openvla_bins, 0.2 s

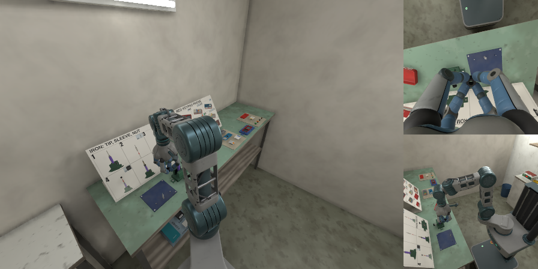R -166 165 758, 0 83 56, -99 -7 10, 15, tips 0 -17 157, 18 0 158, 0 17 157, -16 0 157. Base. Camera 733, 0 -83 -56

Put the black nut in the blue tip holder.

126 162 141 129 110 115 1 128 128 129 127 128 127 128 128 128 128 128 128 128 128 128
